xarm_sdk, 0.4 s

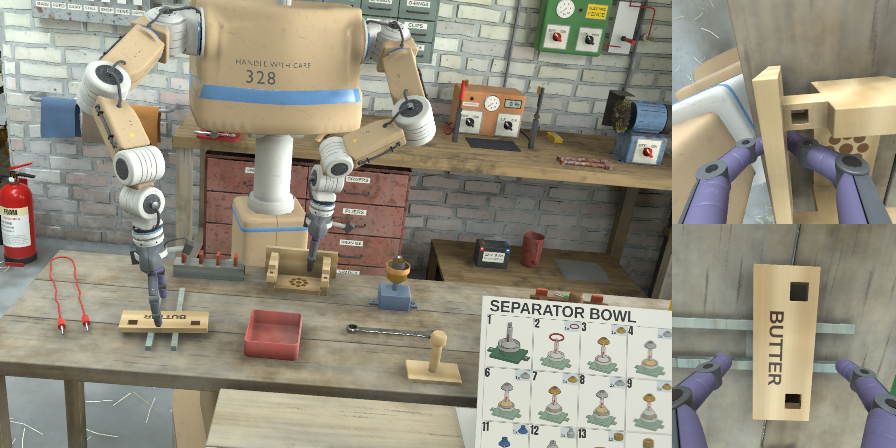R 434 -320 58, 3 15 -99, 99 -15 0, 99, tips 0 -58 146, 0 57 147. L 226 60 30, -4 -9 -100, 94 -35 -1, 5, tips 0 8 144, 0 -14 145. Base. Camera 1776 -400 812, -88 29 -38, 28 96 9
right.set_servo_cartesian([433.8, -320.1, 57.6, 179.8, -8.5, 81.1])
right.set_gripper_position(664)
right.move_thumb(0.0, -57.7, 146.1)
right.move_index(0.0, 57.4, 146.8)
left.set_servo_cartesian([226.4, 60.4, 30.1, -179.7, 5.4, 69.8])
left.set_gripper_position(32)
left.move_thumb(0.0, 7.7, 144.3)
left.move_index(0.0, -13.7, 144.7)
base.move(0.0, 0.0, 0.0)

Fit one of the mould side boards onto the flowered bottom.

right.set_servo_cartesian([433.8, -320.0, 57.7, 179.8, -8.5, 81.1])
right.set_gripper_position(667)
right.move_index(0.0, 58.3, 146.4)
left.set_servo_cartesian([247.6, 53.0, 29.7, -179.9, 5.4, 69.8])
left.set_gripper_position(0)
left.move_thumb(0.0, -22.7, 123.8)
left.move_index(0.0, 29.5, 114.8)
base.move(0.2, -0.1, 0.0)
